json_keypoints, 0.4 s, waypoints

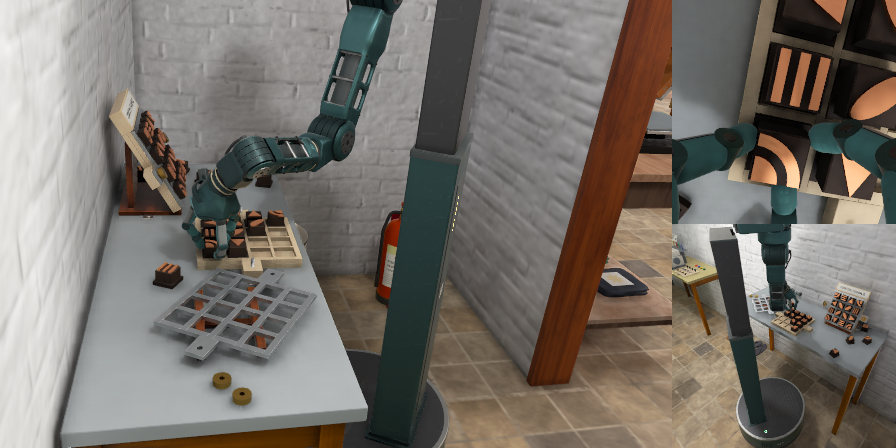R 277 352 43, 11 -20 -97, -97 -26 -6, 38, tips 0 -28 152, 24 14 152, -22 13 152. Base. Camera -288 1398 637, 25 -88 -41, -94 -32 9
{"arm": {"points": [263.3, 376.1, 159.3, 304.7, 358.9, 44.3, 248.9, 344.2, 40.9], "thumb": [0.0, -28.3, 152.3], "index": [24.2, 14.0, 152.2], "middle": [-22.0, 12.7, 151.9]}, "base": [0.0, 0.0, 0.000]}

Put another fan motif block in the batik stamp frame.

{"arm": {"points": [263.7, 377.7, 165.0, 307.8, 361.2, 50.2, 246.4, 345.0, 46.5], "thumb": [0.0, -31.4, 152.4], "index": [27.3, 15.6, 152.4], "middle": [-24.8, 14.1, 152.0]}}
